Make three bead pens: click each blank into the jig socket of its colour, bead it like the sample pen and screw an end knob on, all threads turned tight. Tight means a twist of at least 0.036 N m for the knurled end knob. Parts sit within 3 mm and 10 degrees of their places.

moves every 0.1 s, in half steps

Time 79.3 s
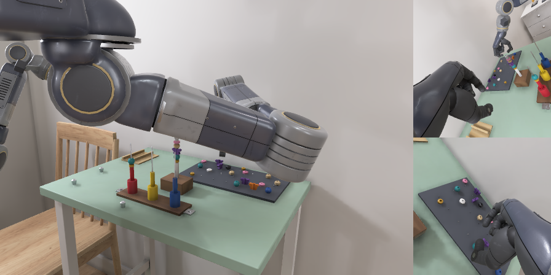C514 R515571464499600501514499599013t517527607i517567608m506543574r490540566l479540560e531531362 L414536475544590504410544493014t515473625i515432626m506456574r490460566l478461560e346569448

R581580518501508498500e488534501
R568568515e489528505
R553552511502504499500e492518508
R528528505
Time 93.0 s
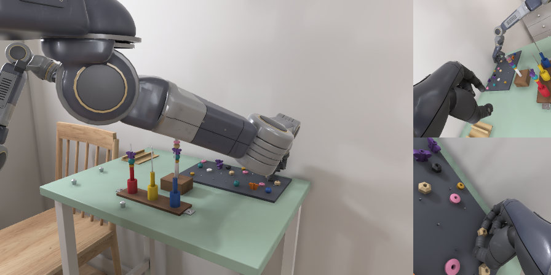C514 R553595482500600502510498599004t518533606i519559608m507544571r490540563l479539557e524536383 L414536475544590504410544493014t515473625i515432626m506456574r490460566l478461560e346569448

R495468497m500500497r500500497
R480450493m500500497r500500497l500500498
R455442485500498500500m500500497r500500497l500500498e520476466
R432436479
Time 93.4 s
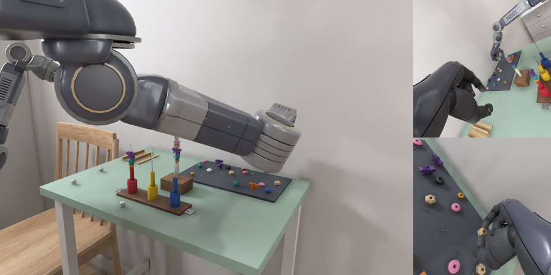C514 R548586480500600502510498600003t518533606i518559608m507544568r490540559l479539554e527533378 L414536475544590504410544493014t515473625i515432626m506456574r490460566l478461560e346569448

R419428474500498500500m500500497r500501498l500501498
R410426472500496500500
R407426471m500500497r499501498
R407424471e512464482
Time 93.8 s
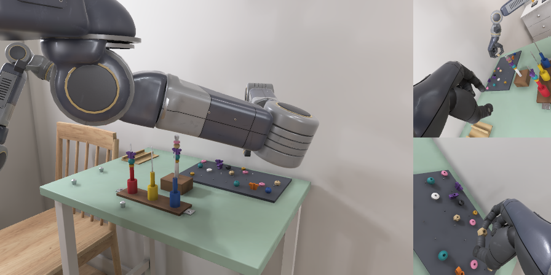C514 R530571475501600502508498600003t518533606i518559608m507544564r490541557l479540552e531527370 L414536475544590504410544493014t515473625i515432626m506456574r490460566l478461560e346569448

R408424473501496502500m500501498r500501499l500501499e511458489
R405428471
R403436470498496501500
R397446470r499502499
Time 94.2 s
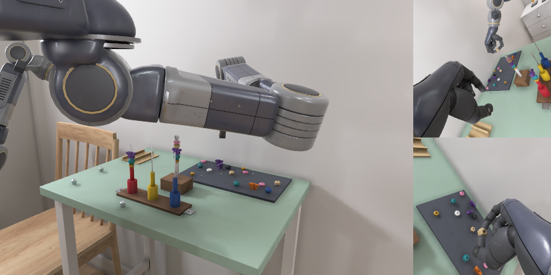C514 R512557469500600503506497600004t518533606i518559608m507545563r490542556l478541551e533519368 L414536475544590504410544493014t515473625i515432626m506456574r490460566l478461560e346569448

R390458467499496502500e499472521
R387472466e498474525
R385486465500498500500
R385500465500496500500
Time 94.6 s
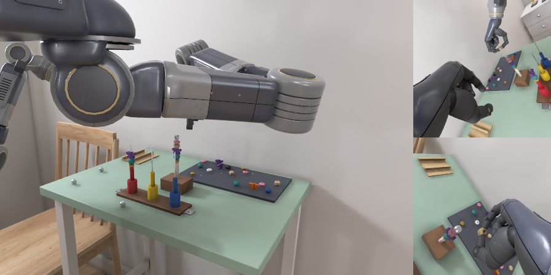C514 R489550462500600502504498600004t518533606i518559608m507545562r490543556l478541551e533514373 L414536475544590504410544492014t515473625i515432626m506456574r490460566l478461560e346569449

R385508466
R385512466e477490570
R387512466500496500500e471486576
R399512469e466490575
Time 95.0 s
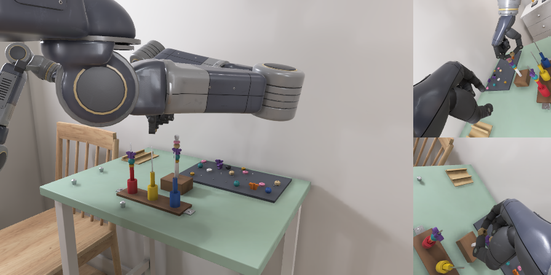C514 R461552454501600502501498600004t518533606i518559608m507545562r490543556l478541551e528512387 L414536476544590504410544493014t515473625i515432626m506456574r490460566l478461560e346569448

R416508473499498502500
R445506481
R477502492
hold
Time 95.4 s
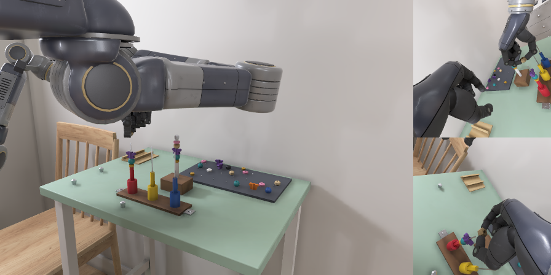C514 R448553451500600502500498600004t518533606i518559608m507545562r490543556l478541551e523511398 L414536476544590504410544493014t515473625i515432626m506456574r490460566l478461560e346569448

hold
R503514497
R503528497
R501532496
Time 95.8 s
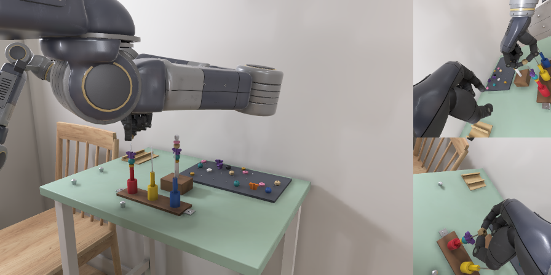C514 R449557450500600502500498600004t518533606i518559608m507545562r490543556l478541551e523513397 L414536475544590504410544493014t515473625i515432626m506456574r490460566l478461560e346569448

R499528496502500499500
R501532498
R501534498e499512496
R499522498
